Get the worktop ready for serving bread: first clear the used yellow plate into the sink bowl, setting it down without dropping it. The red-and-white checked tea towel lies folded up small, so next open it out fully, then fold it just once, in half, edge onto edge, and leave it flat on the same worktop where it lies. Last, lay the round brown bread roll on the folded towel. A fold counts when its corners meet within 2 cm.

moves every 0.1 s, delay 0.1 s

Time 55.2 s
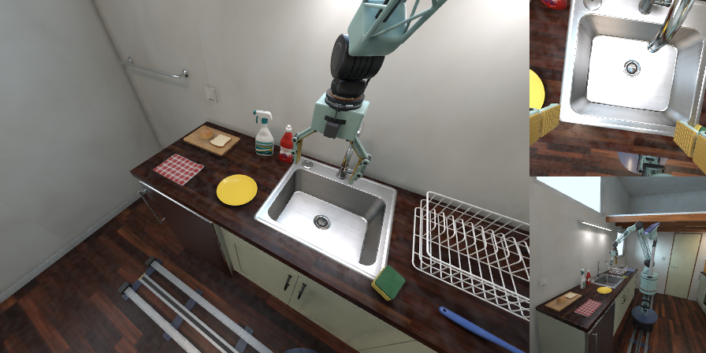C545 R552615373500600500586500449176e553453284 E530545

hold
B500503504
B500509513
B500518525
B500528538
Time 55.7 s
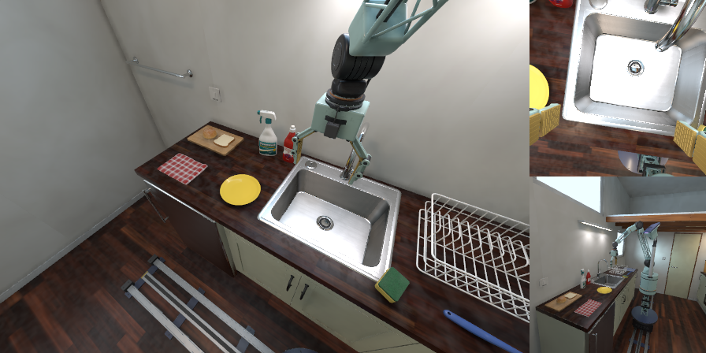C545 R552615374499600500586501449176e555453284 E530545

B502537550
B504545560
B505551567
B508555573
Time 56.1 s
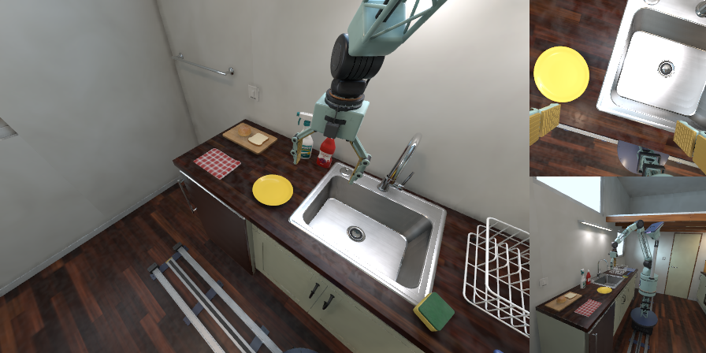C545 R552615373500600500586500450176e557453282 E530545

B512556577
B515556577
B518555576
B520551573
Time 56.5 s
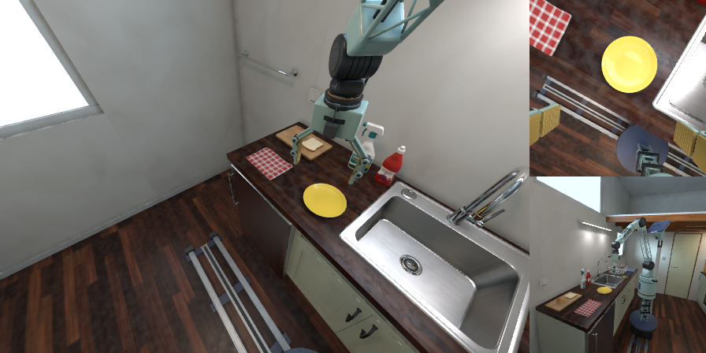C545 R552615373501600500586499449176e553453285 E530545

B521545567
B521538559
B518531549
B514523538
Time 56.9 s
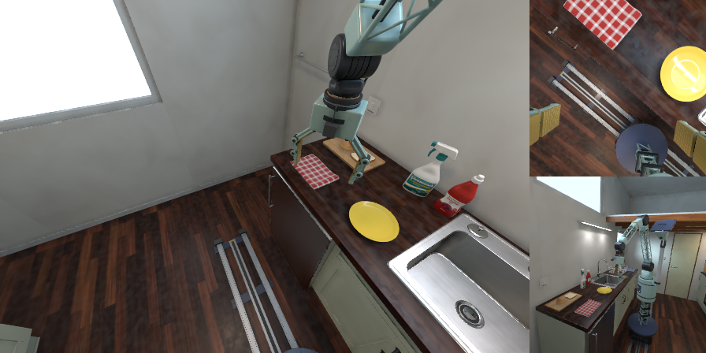C545 R552615373502600499586498449176e555453283 E530545

B511514525
B506507512
hold
hold
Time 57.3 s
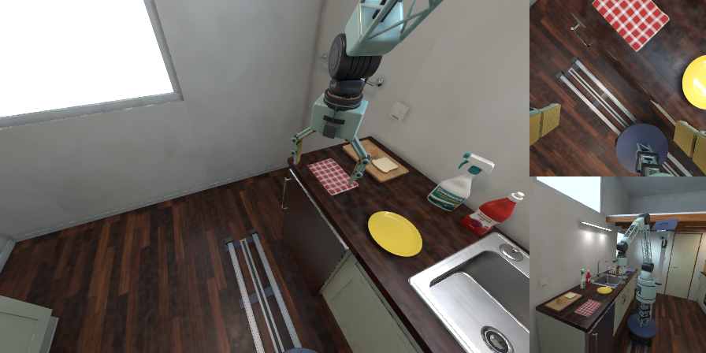C545 R552615373501600499586499449176e553453284 E530545

hold
hold
hold
hold
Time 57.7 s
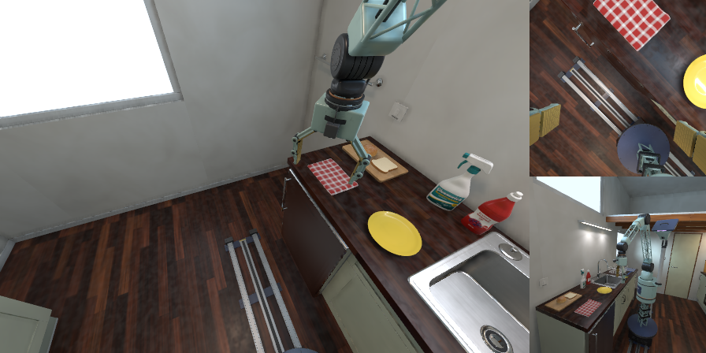C545 R552615373500600500586500449176e553453284 E530545

E496501
E480505
E461510
E451512
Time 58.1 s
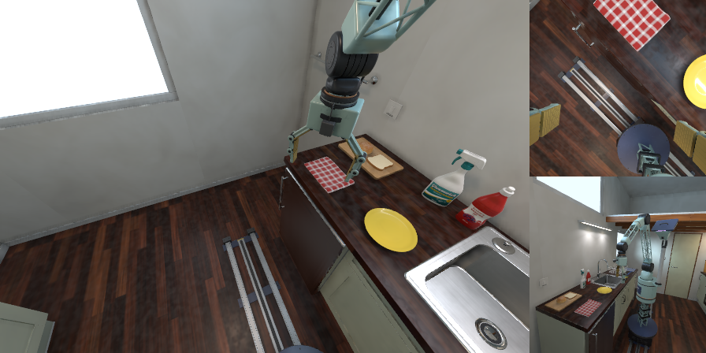C545 R546615375500600500588500453176e551453286 E528546

E461510
hold
hold
hold
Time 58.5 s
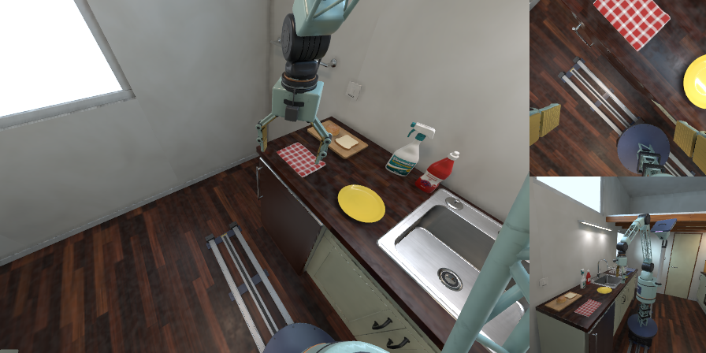C548 R524614381500600500594500467176e543452294 E519548

hold
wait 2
R513507507497504496487
R527515513494508493472
R537522520492510491500
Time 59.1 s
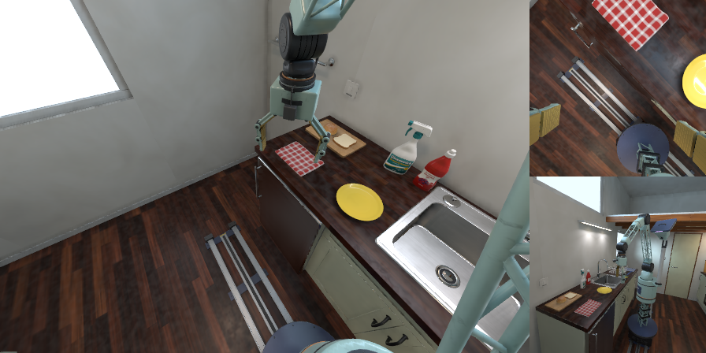C548 R527616383503600498593496464176e543455300 E519548

R540523519492511489460
R540523520492511488500
R541524521492511487471
R542524520492511487500
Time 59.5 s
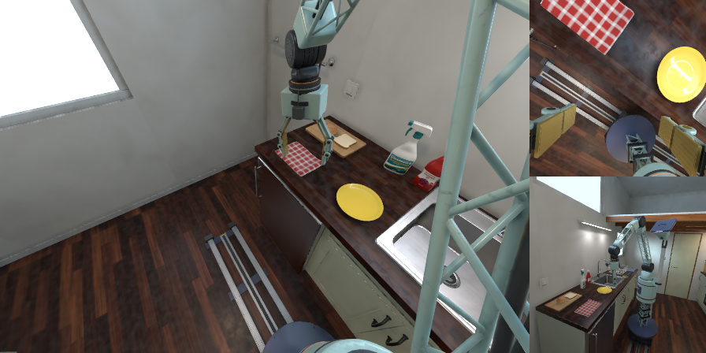C548 R541624390514598485586481453133e543463315 E519548

R541523520492511487477
R540523520492511487500
R541524520492511487477
R541524520493511487500
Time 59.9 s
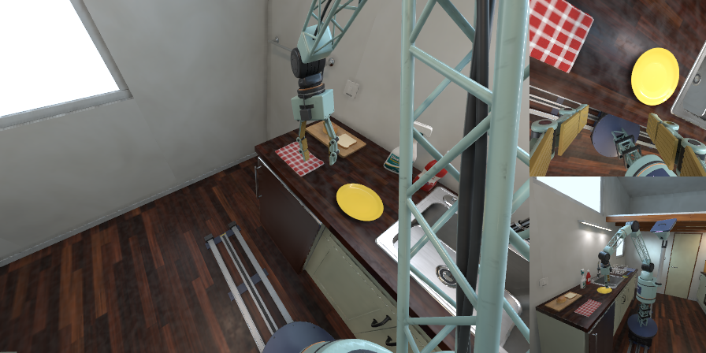C548 R561635399526591467570458442097e547483342 E519548

R541524520493511487477
R539525518492510487500
R537527516491509487479
R532531511490507487500
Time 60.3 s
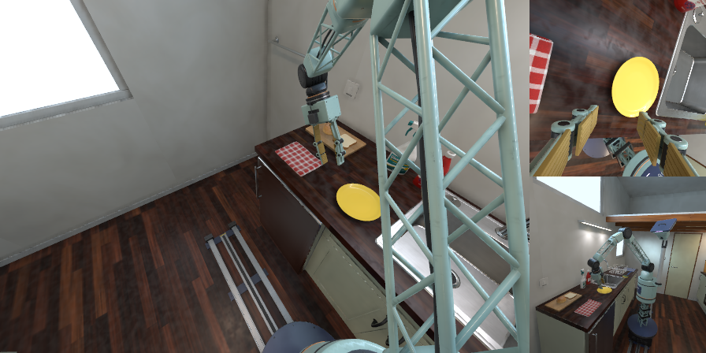C548 R576644407533582453554443438068e552498356 E519548

R528534507489505487486
R520538500488502487500
R512539494487500488494
R506535492488499490500
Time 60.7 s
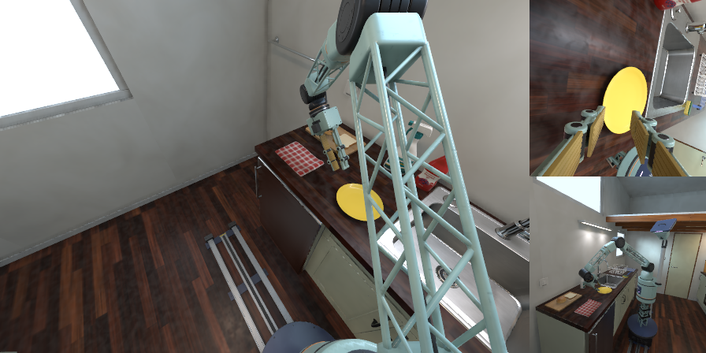C548 R588660409541565435536424446042e554530377 E519548

R504528493491499493500
R503515495495499496500
hold
R500500500
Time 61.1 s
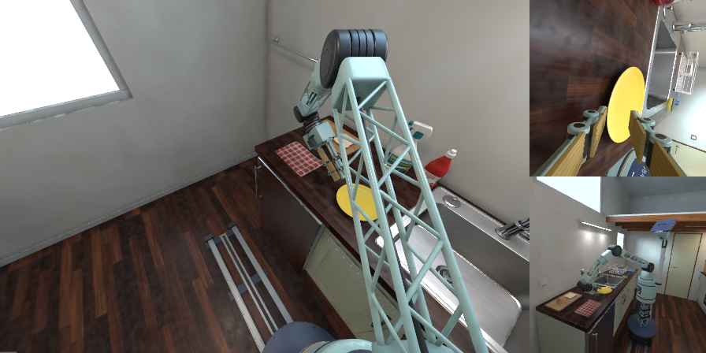C548 R590669407546553428529415456040e553543382 E519548

hold
hold
hold
R503507496
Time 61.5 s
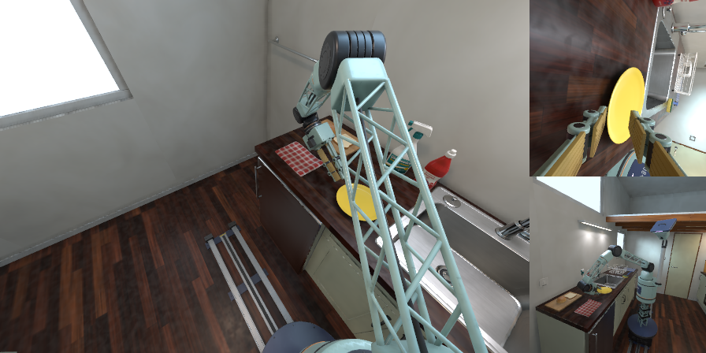C548 R589669407546553429529415456040e553542382 E519548

R506514492
R508516489
R507514489
R507508488
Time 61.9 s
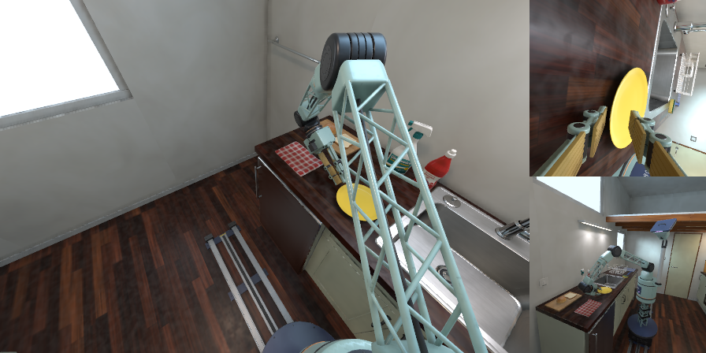C548 R592674404546553429529415456040e554544382 E519548

R507503489
R507500489
R506501491500500500486
R503503495
